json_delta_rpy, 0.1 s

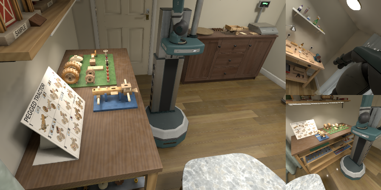R 207 287 1711, 21 42 -88, 48 74 47, 96, tips 15 -12 123, 21 106 124, 4 106 125. Base. Camera 1337 -535 1560, -79 17 -59, 18 98 4

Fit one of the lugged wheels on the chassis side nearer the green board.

{"arm": {"position": {"x": 22.7, "y": -2.2, "z": -8.1}, "rotation": {"roll": -0.2, "pitch": 0.1, "yaw": -3.3}}}
